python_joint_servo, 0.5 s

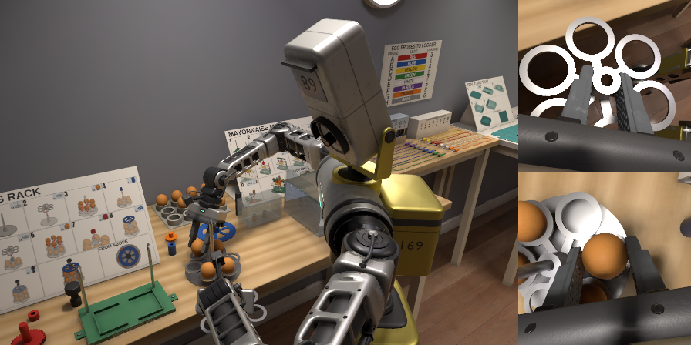R joints 81 64 -97 113 -93 51 -13, 439 -190 940, 22 41 -88, 87 -49 -1, 41. L joints 92 68 -111 135 -78 34 -36, 304 91 988, 2 -72 -70, -100 -3 0, 23. Torso joints 458. Base. Camera 197 770 1617, 6 -91 -41, -100 -7 0
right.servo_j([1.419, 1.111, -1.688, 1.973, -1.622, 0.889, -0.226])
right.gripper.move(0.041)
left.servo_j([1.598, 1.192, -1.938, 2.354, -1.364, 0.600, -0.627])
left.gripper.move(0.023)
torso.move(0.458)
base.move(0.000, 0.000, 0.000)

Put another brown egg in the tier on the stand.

right.servo_j([1.386, 1.104, -1.699, 1.956, -1.648, 0.855, -0.231])
right.gripper.move(0.056)
left.servo_j([1.599, 1.193, -1.937, 2.354, -1.362, 0.600, -0.628])
left.gripper.move(0.000)
